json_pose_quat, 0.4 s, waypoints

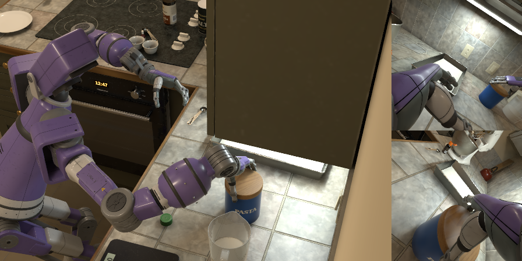R 513 -469 127, 18 -16 -97, 66 75 0, 96, tips 17 -5 124, 25 135 106, 2 117 123, -17 114 117. L 464 -56 168, -19 -88 -43, -98 21 0, 80, tips 15 1 125, 21 -94 126, 4 -94 125, -13 -95 122. Camera -63 -1474 1370, 30 69 -66, 91 -41 -2
{"right": {"position": [0.513, -0.469, 0.127], "rotation": [0.115, 0.353, 0.928, -0.044], "gripper": 0.096, "thumb": [0.017, -0.005, 0.124], "index": [0.025, 0.135, 0.106], "middle": [0.002, 0.117, 0.123], "ring": [-0.017, 0.114, 0.117]}, "left": {"position": [0.464, -0.056, 0.168], "rotation": [0.418, 0.529, -0.658, 0.336], "gripper": 0.080, "thumb": [0.015, 0.001, 0.125], "index": [0.021, -0.094, 0.126], "middle": [0.004, -0.094, 0.125], "ring": [-0.013, -0.095, 0.122]}}

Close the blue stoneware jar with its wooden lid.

{"right": {"position": [0.514, -0.470, 0.120], "rotation": [0.106, 0.350, 0.930, -0.046], "thumb": [0.018, 0.002, 0.125], "middle": [0.002, 0.112, 0.124], "ring": [-0.016, 0.109, 0.119]}, "left": {"position": [0.466, -0.057, 0.167], "rotation": [0.418, 0.530, -0.658, 0.335], "middle": [0.004, -0.095, 0.125]}}
